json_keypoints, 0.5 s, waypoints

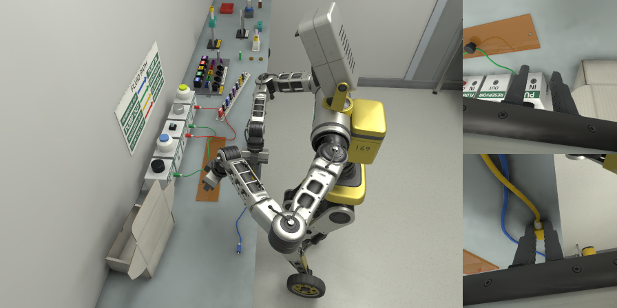R 308 88 15, -5 41 -91, -99 -12 0, 13. L 434 271 159, 40 -13 -91, 29 96 0, 32. Base. Camera 168 928 1047, 18 -66 -72, -97 -24 -3
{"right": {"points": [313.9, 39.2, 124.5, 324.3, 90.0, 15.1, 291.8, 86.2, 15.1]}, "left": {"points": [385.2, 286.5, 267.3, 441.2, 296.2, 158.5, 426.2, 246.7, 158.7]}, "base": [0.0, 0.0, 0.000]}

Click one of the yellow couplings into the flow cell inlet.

{"right": {"points": [318.5, 35.3, 164.3, 327.0, 84.9, 54.9, 307.0, 84.3, 54.9]}, "base": [-0.1, 0.0, 0.000]}
